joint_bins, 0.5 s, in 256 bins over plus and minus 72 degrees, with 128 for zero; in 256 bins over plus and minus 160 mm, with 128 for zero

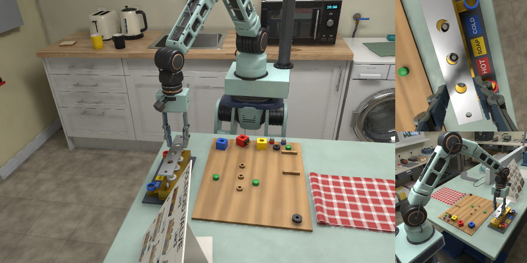R joints 15 35 -7 95 6 50 -29, 524 -185 128, 1 0 -100, 7 -100 0, 43. Torso joints 418. Base. Camera 1386 148 709, -82 -25 -51, -26 96 -5

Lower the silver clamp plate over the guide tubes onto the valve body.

128 131 128 129 128 123 127 62 128 128 128 128
